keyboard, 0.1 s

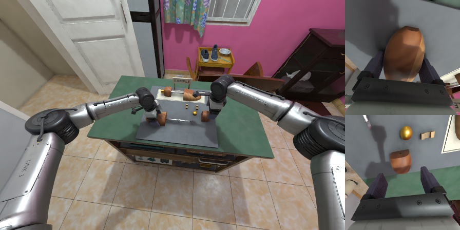R 209 504 373, 0 100 0, 12 0 99, 80. L -88 566 365, 25 97 -3, 12 0 99, 83. Camera 597, 0 83 56, 100 0 0

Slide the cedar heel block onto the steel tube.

L> x40
